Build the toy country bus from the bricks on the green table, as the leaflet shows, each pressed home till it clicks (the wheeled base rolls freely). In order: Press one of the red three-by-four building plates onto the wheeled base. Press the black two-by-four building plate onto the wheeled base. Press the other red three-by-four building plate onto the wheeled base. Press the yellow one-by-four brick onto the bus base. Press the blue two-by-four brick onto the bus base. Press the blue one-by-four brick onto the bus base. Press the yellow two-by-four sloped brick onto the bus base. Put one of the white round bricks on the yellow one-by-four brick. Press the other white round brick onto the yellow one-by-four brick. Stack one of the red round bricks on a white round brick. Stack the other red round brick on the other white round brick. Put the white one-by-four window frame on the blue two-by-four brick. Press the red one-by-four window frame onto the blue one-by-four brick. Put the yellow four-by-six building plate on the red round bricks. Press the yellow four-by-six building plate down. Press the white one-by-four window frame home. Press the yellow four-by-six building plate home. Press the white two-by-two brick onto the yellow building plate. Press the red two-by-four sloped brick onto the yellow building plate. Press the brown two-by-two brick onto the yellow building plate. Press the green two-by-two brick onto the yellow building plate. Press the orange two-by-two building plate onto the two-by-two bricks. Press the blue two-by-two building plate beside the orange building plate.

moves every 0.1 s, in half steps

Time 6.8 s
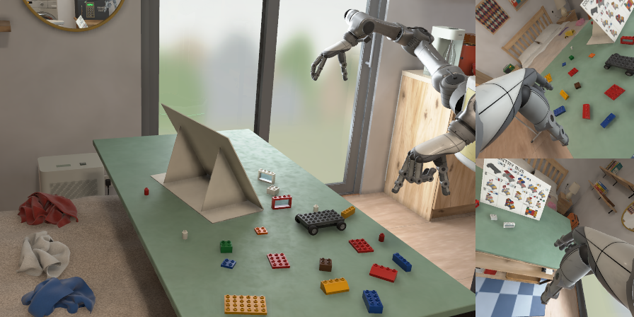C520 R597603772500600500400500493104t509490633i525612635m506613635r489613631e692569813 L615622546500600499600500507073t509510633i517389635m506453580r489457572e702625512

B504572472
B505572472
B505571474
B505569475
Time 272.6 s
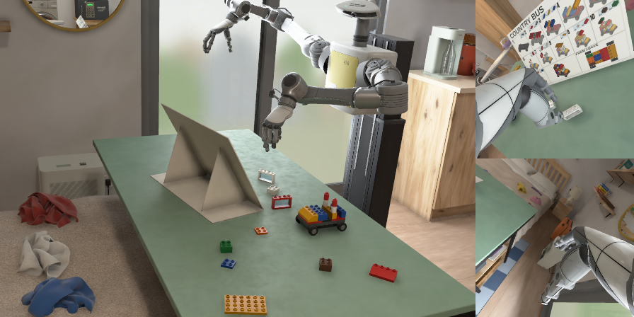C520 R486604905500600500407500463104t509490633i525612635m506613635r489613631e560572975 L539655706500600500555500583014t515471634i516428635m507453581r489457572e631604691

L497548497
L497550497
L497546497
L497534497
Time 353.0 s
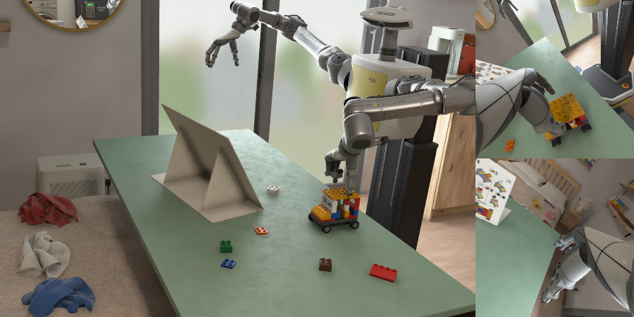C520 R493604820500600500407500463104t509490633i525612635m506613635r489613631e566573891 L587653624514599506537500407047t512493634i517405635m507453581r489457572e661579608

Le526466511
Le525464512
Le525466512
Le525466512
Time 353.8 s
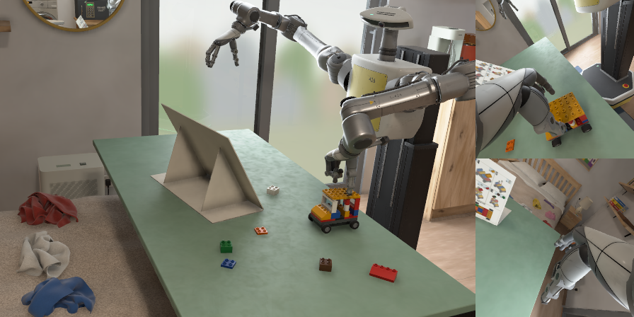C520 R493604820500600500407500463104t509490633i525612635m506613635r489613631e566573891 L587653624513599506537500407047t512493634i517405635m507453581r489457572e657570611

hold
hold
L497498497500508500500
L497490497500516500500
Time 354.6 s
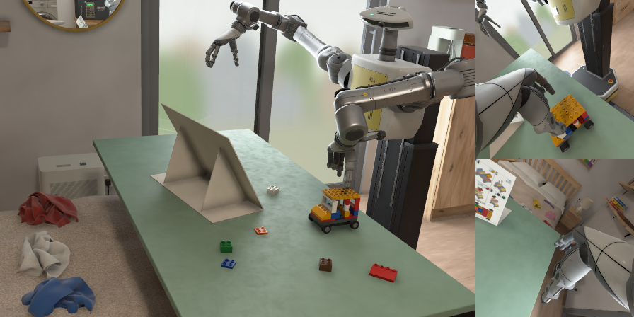C520 R493604820500600500407500463104t509490633i525612635m506613635r489613631e566573891 L588648624512599502514500401047t512493634i517405635m507453581r489457572e654569611

L497474497500536503500
L497474497499536501500e517482506
L497476497499536501500
L497476497501536501500
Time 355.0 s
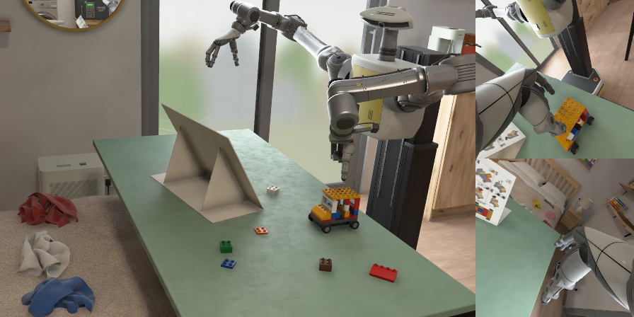C520 R493604820500600500407500463104t509490633i525612635m506613635r489613631e566573891 L588642624509600498487500401047t512493634i517405635m507453581r489457572e650567612

L497476497501536501500
L497478497501536501500
L497490497501536501500
L496504496501536501500
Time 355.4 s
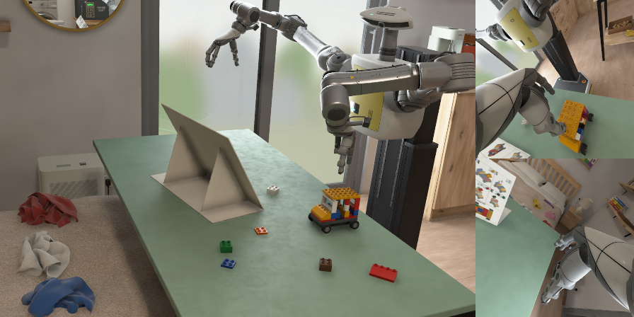C520 R493604820500600500407500463104t509490633i525612635m506613635r489613631e566573891 L588638624506600497458500409047t512493634i517405635m507453581r489457572e646566612

L496520496501538501500
L497528494501536501500e514494501
L499530496501536501500
L497530497503536503500
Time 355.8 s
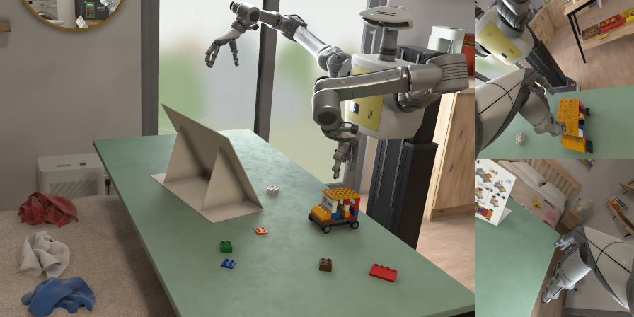C520 R493604820500600500407500463104t509490633i525612635m506613635r489613631e566573891 L588642623504600497438501422047t512493634i517406635m507453581r489457572e641567612

L497530497503536503500
L497530497501536501500
L497532497501536501500
L497530497503536503500
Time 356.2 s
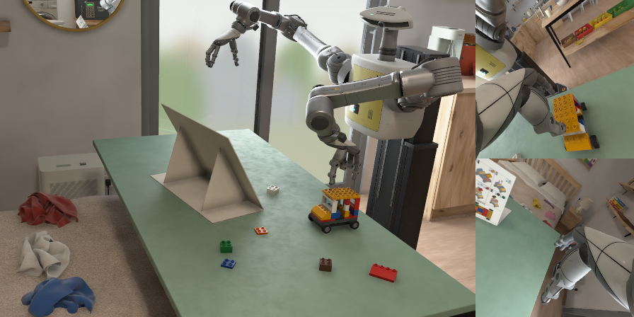C520 R493604820500600500407500463104t509490633i525612635m506613635r489613631e566573891 L587649623502600498417500444047t512493634i517406635m507453581r489457572e637570612

L497528497503534503500e523494498
L499526499501530501500e521492499
L497520497501524501500
L497516497500516500500
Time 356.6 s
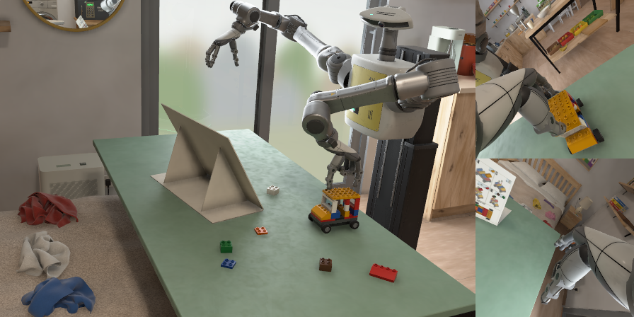C520 R493604820500600500407500463104t509490633i525612635m506613635r489613631e566573891 L587653623500600500407500462047t512493634i517406635m507453581r489457572e635571612

L497510497500508500500
hold
L497502497
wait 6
L497506497t500503500i500497500
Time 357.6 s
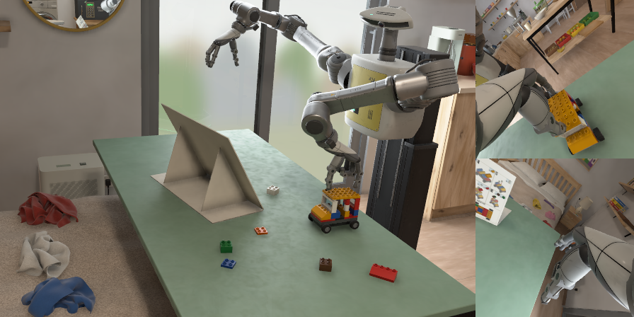C520 R493604820500600500407500463104t509490633i525612635m506613635r489613631e566573891 L588654623500600500407500464047t512493634i517406635m507453581r489457572e635571612

L497512497t499507500i500493500
L497524497t499510500i500490500
L497534497t498511500i499490500
L497534497t499510499i500490499
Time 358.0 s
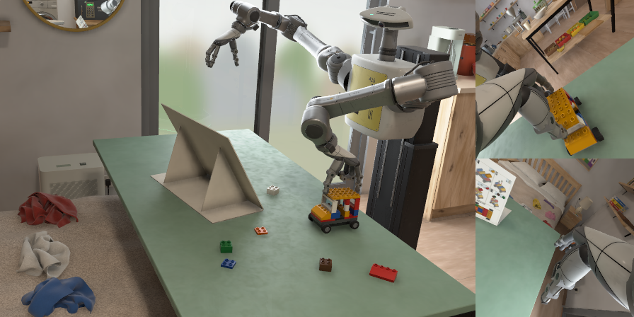C520 R493604820500600500407500463104t509490633i525612635m506613635r489613631e566573891 L588658623500600500407500464064t510504634i516394635m507453581r489457572e634573612

L497528497t499507499
L499518499
Lt500501500
hold
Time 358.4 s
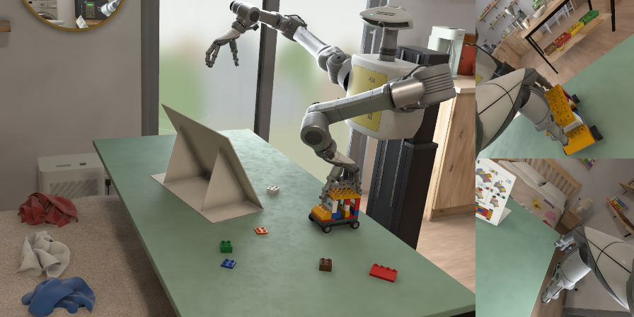C520 R493604820500600500407500463104t509490633i525612635m506613635r489613631e566573891 L588661623500600500407500464074t509510633i516388634m507453581r489457572e633575611

hold
Lt500498501i500505501
Lt501495501i500509501
Lt502492501
Lt501495501i500501500
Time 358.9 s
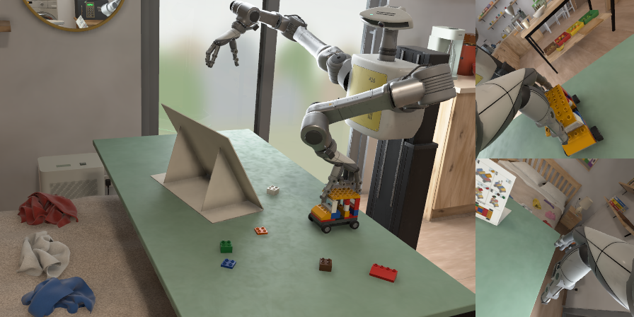C520 R493604820500600500407500463104t509490633i525612635m506613635r489613631e566573891 L588661623500600500407500464068t509508633i517394635m507453581r489457572e633575611

Lt500496502i500505502m500500498r500500498
Lt499497502i500508502m500500496r500500497
Lt499498501r500500497
Lt499496501i500506501m500500497r500500497
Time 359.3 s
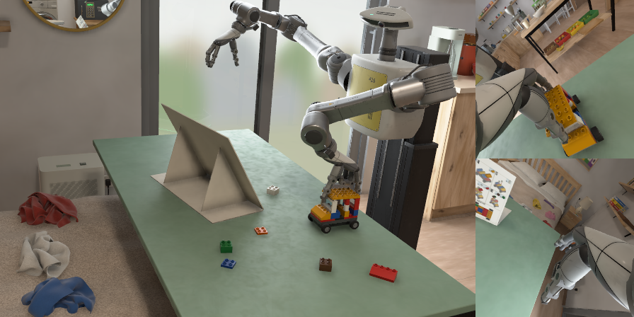C520 R493604820500600500407500463104t509490633i525612635m506613635r489613631e566573891 L588661623500600500407500464067t509508634i516396636m507453577r489457569e633575611

Lt500495501m500500497r500500497
hold
Lt499495501i500504501m500500497r500499498
Lt499496501m500500497r500499498
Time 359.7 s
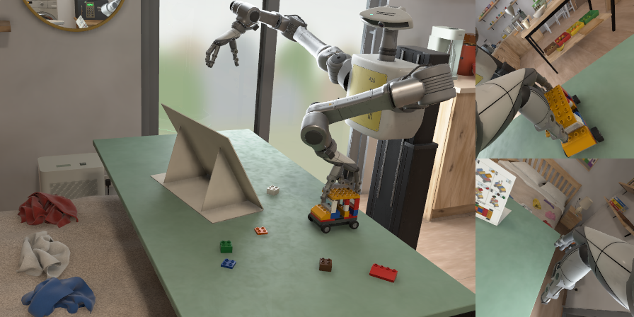C520 R493604820500600500407500463104t509490633i525612635m506613635r489613631e566573891 L588661623500600500407500464066t509507634i516396636m507453574r489456566e633575611

Lt500498500i500502500m500500499r500500499
L496502496t500499500i500501500m500500502r500501501
Lt500501500i500499500
hold
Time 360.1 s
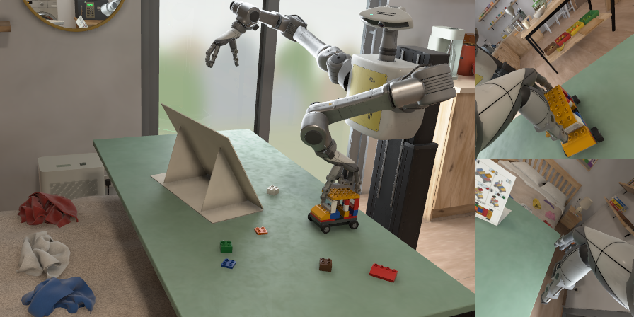C520 R493604820500600500407500463104t509490633i525612635m506613635r489613631e566573891 L587661623500600500407500464068t509508634i516395636m507453574r489457565e633575611

Lt500501500i500499500
Lt500501500i500499500
Li500498500
Li500499500
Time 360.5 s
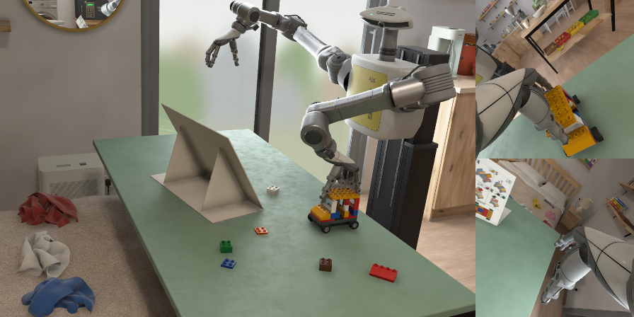C520 R493604820500600500407500463104t509490633i525612635m506613635r489613631e566573891 L587661623500600500407500464070t509509633i516393636m507453574r489457566e633575611

Li500497499m500500503r500500503
Lm500500504r500500504
Li500497499m500500504r500500504
Lm500500503
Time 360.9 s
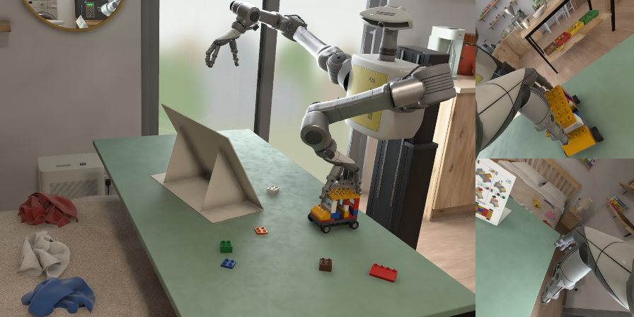C520 R493604820500600500407500463104t509490633i525612635m506613635r489613631e566573891 L587661623500600500407500464072t509509633i516390635m507453578r489457570e633575611

hold
Lr500500501
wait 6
L497496497
L497486497
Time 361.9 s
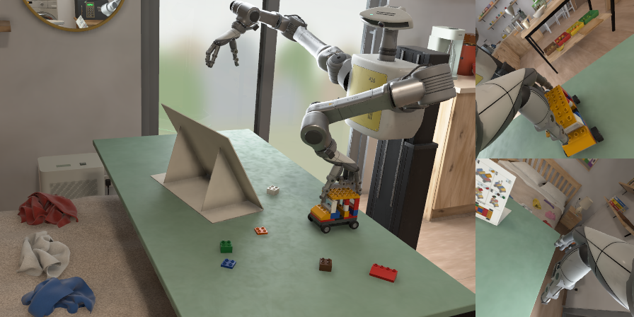C520 R493604820500600500407500463104t509490633i525612635m506613635r489613631e566573891 L587661623500600500407500464072t509509633i516389635m507453580r489457571e633574611

L497476497
L499474499
L497480497
L496492498
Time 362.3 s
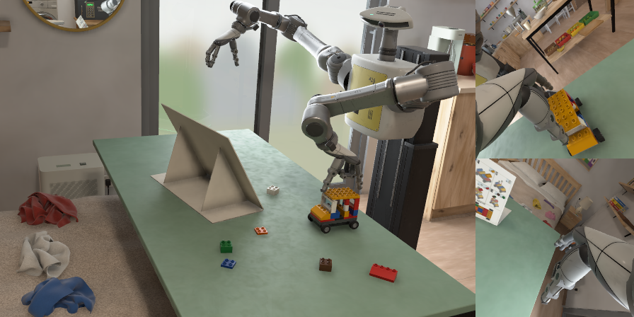C520 R493604820500600500407500463104t509490633i525612635m506613635r489613631e566573891 L588655623500600500407500464072t509509633i516389635m507453580r489457571e635572612

L496500498
Le533482500
hold
hold
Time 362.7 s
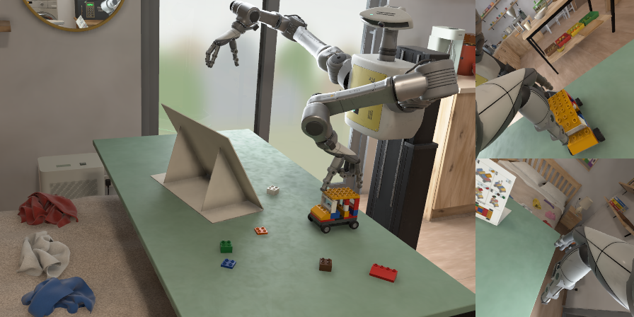C520 R493604820500600500407500463104t509490633i525612635m506613635r489613631e566573891 L587655623500600500407500464072t509509633i516389635m507453580r489457571e634572612

Lt500497501i500505501
Lt501493501i500509501
Lt501491500i500510500
Lt502490500i500510500
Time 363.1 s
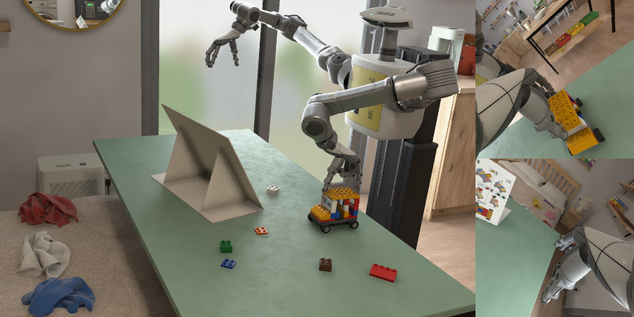C520 R493604820500600500407500463104t509490633i525612635m506613635r489613631e566573891 L588655623500600500407500464063t510504634i516397636m507453580r489457571e634572612

L497502497t501491499i500509497
Lt502491497i500510494
Lt502491494i500510491
Lt502491491i500505495
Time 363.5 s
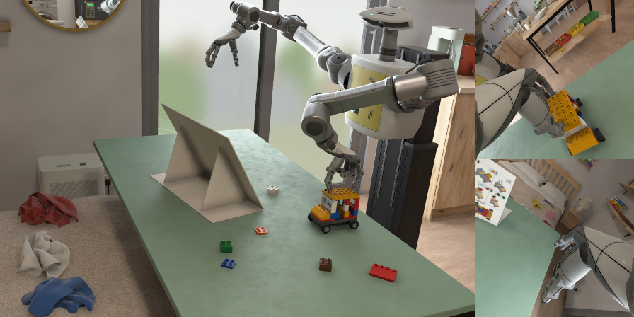C520 R493604820500600500407500463104t509490633i525612635m506613635r489613631e566573891 L588655623500600500407500464040t512489631i516413629m507453580r489457571e634572612

Lt501496495i500504495
Lt501496495
Lt501497498i499500500
Lt500499501i500501501m500500499r500500499
Lt499501502i500501499m500500501r500499500
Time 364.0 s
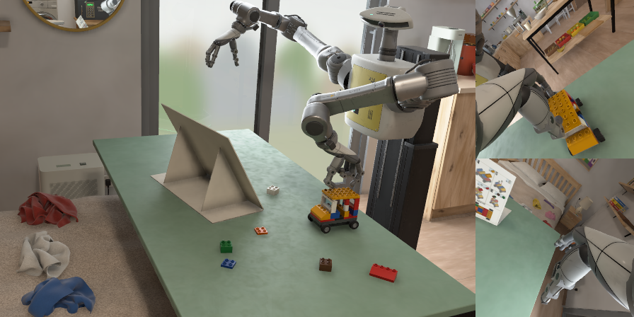C520 R493604820500600500407500463104t509490633i525612635m506613635r489613631e566573891 L588655623500600500407500464032t514483624i516416625m507453580r489457571e634571612

Lt500499499i500500499
Lt500499499i500501500m500500499r500500499
Lt500499498i500500499m500500499r500501500
Lt500499500i500501499
Lm500500499r500500499
Lt500500499m500500501r500500501
L497504497t500500498
Lr500500501
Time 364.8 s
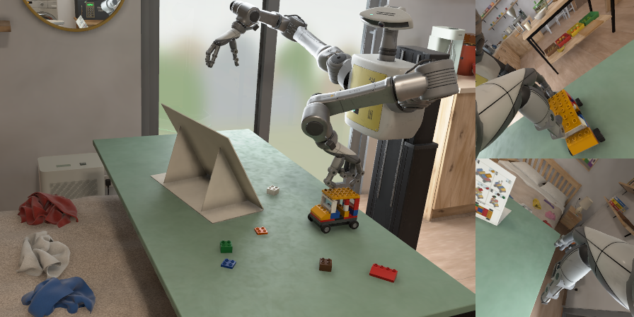C520 R493604820500600500407500463104t509490633i525612635m506613635r489613631e566573891 L588655623500600500407500464030t514481622i516418624m507453580r489457571e634572612

hold
hold
hold
L497504497
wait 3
L497504497
L496512498
L496520501
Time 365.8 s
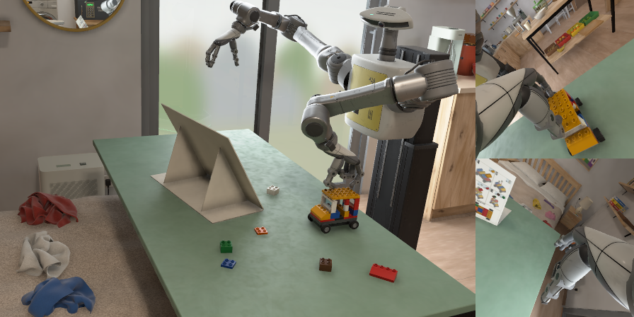C520 R493604820500600500407500463104t509490633i525612635m506613635r489613631e566573891 L587656623500600500407500464030t514482622i516418624m507453580r489457571e634572612

L496524501
L497522500
L497516497
L497516497
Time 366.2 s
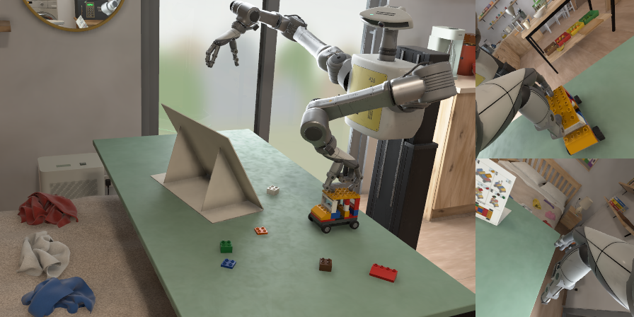C520 R493604820500600500407500463104t509490633i525612635m506613635r489613631e566573891 L587659624500600500407500464029t515480621i516418624m507453580r489457571e633573612

L499520496
L499526496
L499532496t500501503
L499536496
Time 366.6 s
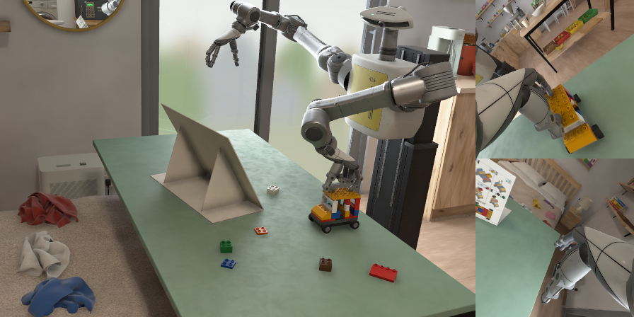C520 R493604820500600500407500463104t509490633i525612635m506613635r489613631e566573891 L587660624498600499407498464029t515479619i516416624m507453580r489457571e633574611

L499540496t499501505i500501500
L499542496t499502505i500502500
L499544496
Lt499503506
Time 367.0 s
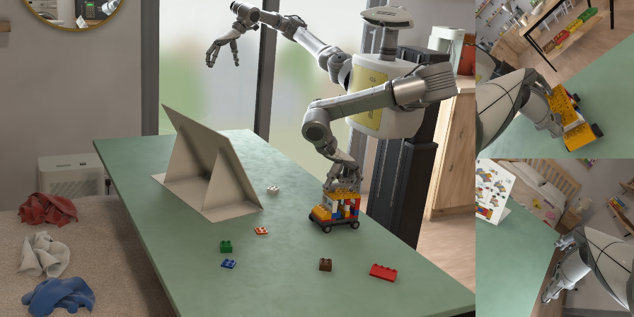C520 R493604820500600500407500463104t509490633i525612635m506613635r489613631e566573891 L587660624497600499407497464028t515478619i517415623m507453580r489457571e634574611

R495502488 L495508494500500500500t499505506i500504500
Lt499505507
Lt499505505i500503500
R497500500 Li500500501
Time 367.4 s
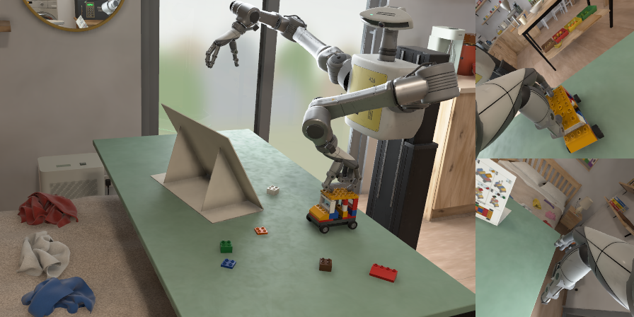C520 R493604819500600500407500463104t509490633i525612635m506613635r489613631e566573891 L586659624495600498407495464029t514481623i517419623m507453580r489457571e635574611

L501516499i500499500
hold
L497516497t499503502
L497514497
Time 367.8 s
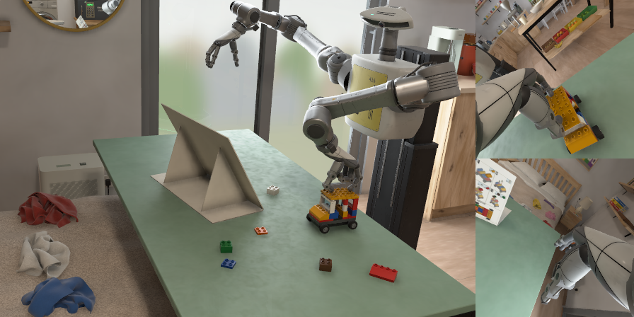C520 R493605819500600500407500463104t509490633i525612635m506613635r489613631e566573891 L586658624495600498407495464030t514482624i517418623m507453580r489457571e635573611

L499512496
L499510496t500502501
L499508496
L497506497t500500501
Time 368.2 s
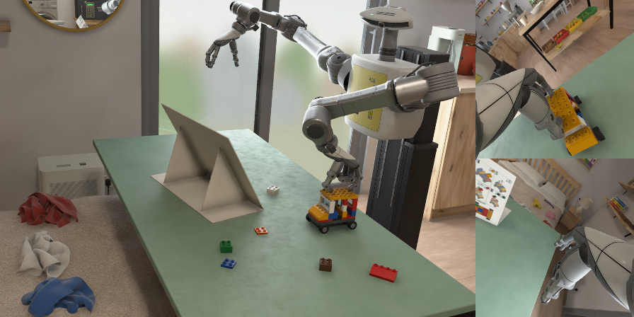C520 R493605819500600500407500463104t509490633i525612635m506613635r489613631e566573891 L587658624496600498407496464032t514484624i517418623m507453580r489457571e635573611

Lt500499500
L499504499
L500494497501496499500t500499499
L497484497501490499500t500499499
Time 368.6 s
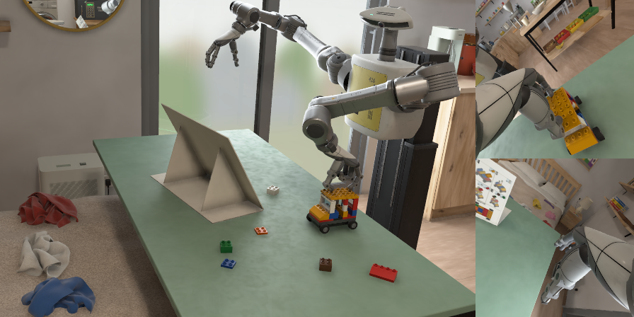C520 R493604819500600500407500463104t509490633i525612635m506613635r489613631e566573891 L587657624497600499407497462030t514482623i517418623m507453580r489457571e635573611

L497484497501480499500t500499499
L497490497500472497500t500499499
L496494496500466497500
R496502498 L494494497501464499500e545482499
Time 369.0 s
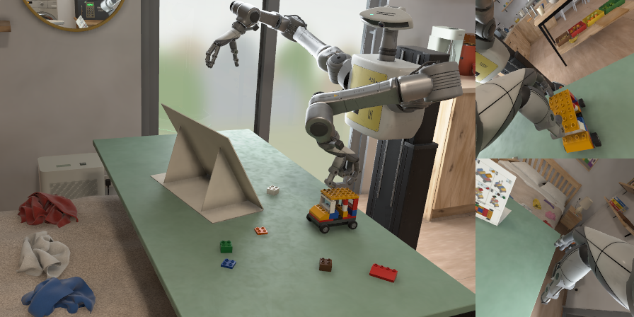C520 R493604819500600500407500463104t509490633i525612635m506613635r489613631e566573891 L587654624498600498417498444030t514481622i517418623m507453580r489457571e637572611

L493494495503464500500
L492494494501464499500
L490496495501464499500
L489498494501462499500
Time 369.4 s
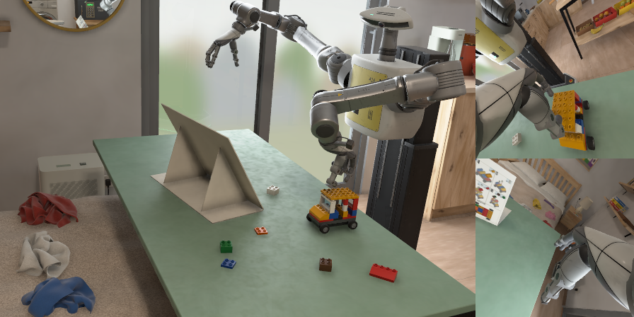C520 R493604819500600500407500463104t509490633i525612635m506613635r489613631e566573891 L585652623499600499435499424029t514481622i517418623m507453580r489457571e639572611

L488500492501462499500
L486502494501464501500
L486502494501464501500e551484499
L488502492501464499500
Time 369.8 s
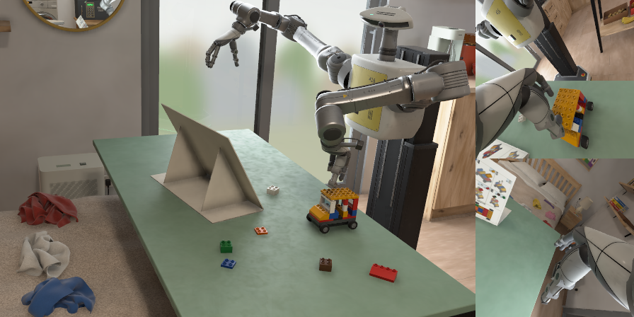C520 R493604819500600500407500463104t509490633i525612635m506613635r489613631e566573891 L583652622500600499459499409029t514481622i517418623m507453580r489457571e642571611

L488502492501464499500
L486504491501464501500
L488504492501464501500
L488504492501464501500
